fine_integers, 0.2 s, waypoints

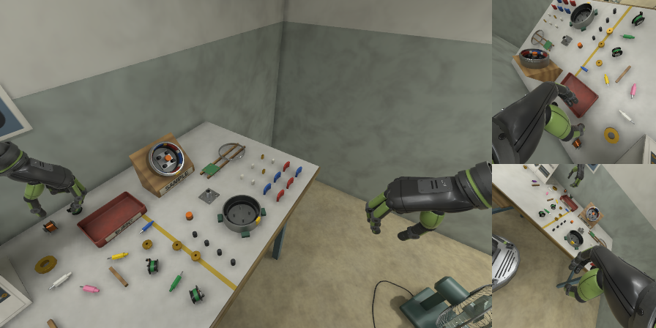R 363 -243 1012, 2 1 -100, 37 93 1, 29, tips 15 24 124, 23 68 125, 6 69 126, -10 41 66, -21 39 60. L 388 496 949, -23 22 -95, -66 68 32, 44, tips 15 -17 124, 23 -76 125, 6 -77 126, -10 -40 66, -21 -39 60. Base. Head 6 41. Camera 105 9 1383, 75 7 -66, 10 -100 0
36303,-24342,101198,5814,30724,136,2909,1512,2446,12421,2346,6848,12529,586,6861,12583,-1004,4054,6601,-2095,3901,5976,38810,49591,94882,11186,-27559,-4429,4432,1507,-1686,12409,2336,-7553,12537,640,-7684,12570,-1014,-4004,6564,-2149,-3919,5950,0,0,0,985,7191

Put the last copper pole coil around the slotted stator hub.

36301,-24362,101195,5839,30722,74,2809,1501,2457,12421,2344,6853,12527,581,6805,12582,-1009,4022,6528,-2061,3905,5993,39920,57996,91916,12748,-25780,-5780,4367,1500,-1709,12455,2391,-7642,12529,643,-7690,12508,-962,-4012,6595,-2132,-3964,5985,-11,6,0,1006,7184
